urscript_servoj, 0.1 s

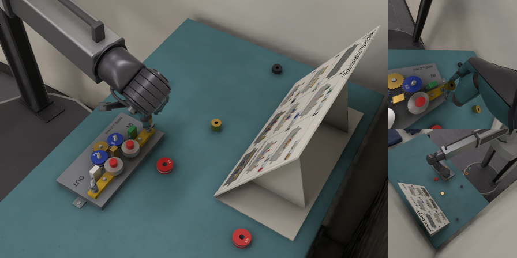R joints 2 84 254 26 -111 -133, 689 46 74, 0 0 -100, -71 71 0, 10, tips 15 27 122, 15 66 123, 6 36 87, -8 31 78, -18 32 70. Torso joints 703. Base. Camera 1230 -417 890, -41 48 -77, 75 66 1
servoj([0.0320, 1.4631, 0.254, 0.4588, -1.9289, -2.3263])
rq_move(229)
set_thumb([0.015, 0.027, 0.122])
set_index([0.015, 0.066, 0.123])
set_middle([0.006, 0.036, 0.087])
set_ring([-0.008, 0.031, 0.078])
set_little([-0.018, 0.032, 0.070])
set_torso([0.703])
set_base([0.000, 0.000, 0.0000])

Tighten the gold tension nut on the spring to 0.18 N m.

servoj([0.0353, 1.4627, 0.252, 0.4702, -1.9168, -2.3000])
rq_move(233)
set_index([0.015, 0.063, 0.123])
set_ring([-0.008, 0.031, 0.077])
set_little([-0.018, 0.032, 0.071])
set_base([0.000, 0.000, 0.0001])
